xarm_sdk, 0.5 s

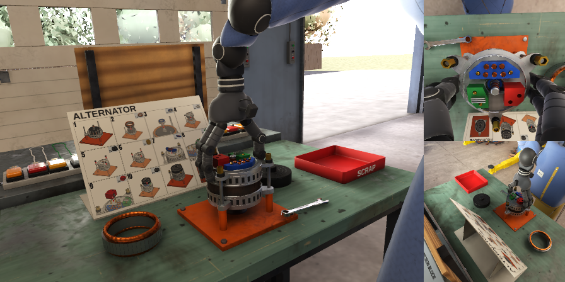R 543 104 955, 0 0 -100, -1 100 0, 125, tips 0 -74 178, 15 72 179, -15 73 179. Base. Camera -76 459 1207, 87 -42 -26, -45 -89 -6
arm.set_servo_cartesian([542.9, 104.0, 955.0, 179.7, 0.1, -179.5])
arm.set_gripper_position(695)
arm.move_thumb(0.0, -74.1, 178.1)
arm.move_index(15.2, 72.4, 178.8)
arm.move_middle(-15.2, 73.4, 178.9)
base.move(0.0, 0.0, 0.0)

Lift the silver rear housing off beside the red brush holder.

arm.set_servo_cartesian([543.6, 104.4, 961.1, 179.7, 0.2, -179.5])
arm.set_gripper_position(611)
arm.move_thumb(0.0, -41.6, 178.7)
arm.move_index(15.2, 45.0, 179.8)
arm.move_middle(-15.2, 46.0, 180.0)
base.move(0.1, 0.0, 0.0)
